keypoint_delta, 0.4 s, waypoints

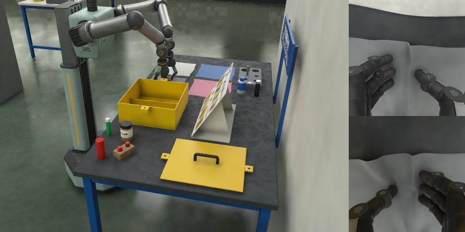R -72 893 1976, -1 100 0, -97 -1 25, 35, tips 0 -24 145, 23 28 147, 0 28 147, -23 26 147. L -28 893 2124, 0 100 1, 97 0 -26, 30, tips 0 21 145, 23 -31 147, 0 -26 147, -23 -28 147. Base. Camera 912, 0 49 87, 100 -1 0

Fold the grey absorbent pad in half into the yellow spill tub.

R501503499489499503514500497t500508500i500498499m500494499r500494500 L502502500487500503515501496t500492500i500502499m500508499r500501499 B500500500
